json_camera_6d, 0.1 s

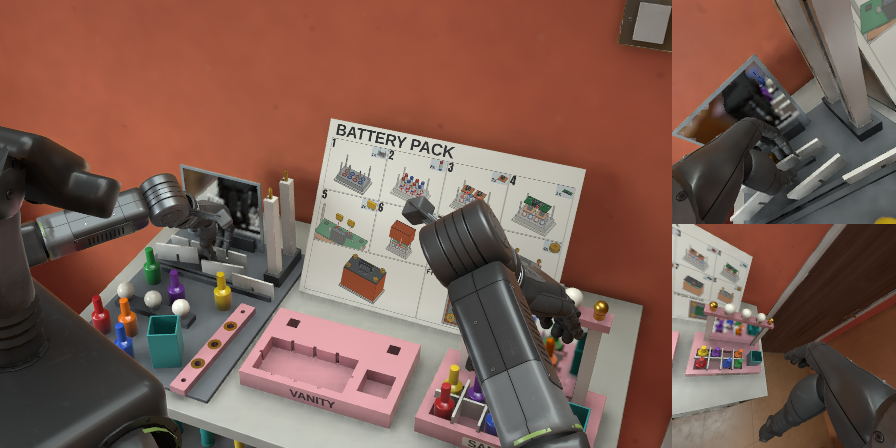R 206 137 985, 0 81 59, 85 -32 43, 96, tips 15 -12 123, 21 106 124, 4 106 125, -13 107 122, -28 104 102. L -226 50 1616, 4 77 64, -40 60 -69, 19, tips 15 -29 125, 24 -64 125, 6 -64 125, -10 -40 67, -22 -39 60. Camera 1039, -1 -80 -59
{"right": {"position": [0.206, 0.137, 0.985], "rotation": [-0.530, -0.497, 0.687, 0.848, -0.316, 0.426], "gripper": 0.096, "thumb": [0.015, -0.012, 0.123], "index": [0.021, 0.106, 0.124], "middle": [0.004, 0.106, 0.125], "ring": [-0.013, 0.107, 0.122], "little": [-0.028, 0.104, 0.102]}, "left": {"position": [-0.226, 0.050, 1.616], "rotation": [0.918, 0.227, -0.326, -0.396, 0.602, -0.694], "gripper": 0.019, "thumb": [0.015, -0.029, 0.125], "index": [0.024, -0.064, 0.125], "middle": [0.006, -0.064, 0.125], "ring": [-0.010, -0.040, 0.067], "little": [-0.022, -0.039, 0.060]}}

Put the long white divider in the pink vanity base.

{"right": {"position": [0.206, 0.137, 0.985], "rotation": [-0.530, -0.498, 0.686, 0.848, -0.316, 0.426], "gripper": 0.096, "thumb": [0.015, -0.012, 0.123], "index": [0.021, 0.106, 0.124], "middle": [0.004, 0.106, 0.125], "ring": [-0.013, 0.107, 0.122], "little": [-0.028, 0.104, 0.102]}, "left": {"position": [-0.226, 0.050, 1.616], "rotation": [0.918, 0.227, -0.326, -0.395, 0.602, -0.694], "gripper": 0.015, "thumb": [0.015, -0.033, 0.125], "index": [0.024, -0.063, 0.126], "middle": [0.006, -0.061, 0.125], "ring": [-0.010, -0.040, 0.067], "little": [-0.021, -0.039, 0.060]}}
